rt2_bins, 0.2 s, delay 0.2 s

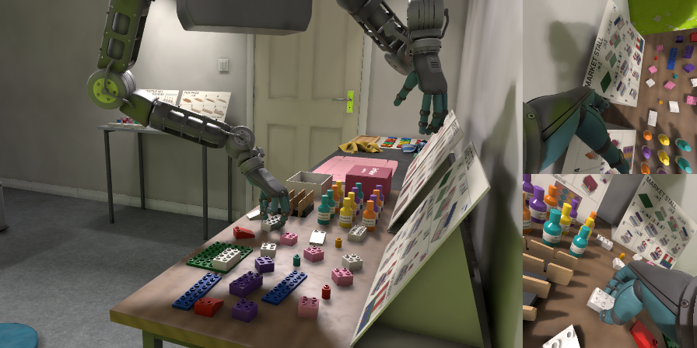R 130 38 22, 1 0 -100, 86 50 1, 28, tips 15 23 125, 24 67 126, 7 67 126, -10 40 66. L 302 305 308, -46 0 -89, -89 0 46, 96, tips 15 12 123, 21 -106 124, 4 -106 125, -13 -107 122. Base. Camera 1121 -364 390, -91 34 -22, 34 94 2

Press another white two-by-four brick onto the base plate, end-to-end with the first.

0 129 127 132 128 128 128 225 130 140 122 127 121 125 127 121 125 128 128 127 128 128 128 128 128 128 0 128 128 128 128 128 128 128 128 128 128 128 128 128 128 128
